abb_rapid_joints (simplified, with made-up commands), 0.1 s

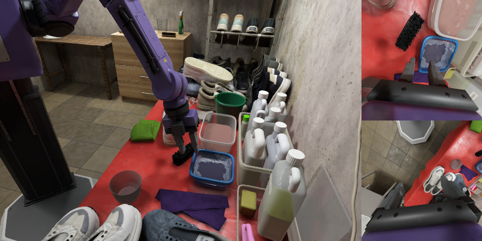R joints 145 11 64 88 112 103 -151, 424 10 447, 0 0 -100, 0 100 0, 94. L joints 126 15 -22 95 15 -17 -74, 514 494 100, 21 21 -96, 68 67 29, 35. Torso joints 713. Camera 908 212 510, -71 45 -54, 52 85 2
T_ROB_R: MoveAbsJ [145.2,11.0,63.6,87.8,112.2,102.9,-151.2], v10, fine, tool0;
T_ROB_R: g_MoveTo 94.0;
T_ROB_L: MoveAbsJ [125.9,14.6,-21.6,94.6,15.3,-17.1,-74.0], v10, fine, tool0;
T_ROB_L: g_MoveTo 35.2;
Set_torso [713.4];

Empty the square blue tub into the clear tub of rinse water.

T_ROB_R: MoveAbsJ [145.2,11.0,63.6,87.7,112.2,103.0,-151.2], v10, fine, tool0;
T_ROB_L: MoveAbsJ [124.0,15.3,-21.0,93.0,15.2,-16.7,-74.1], v80, fine, tool0;
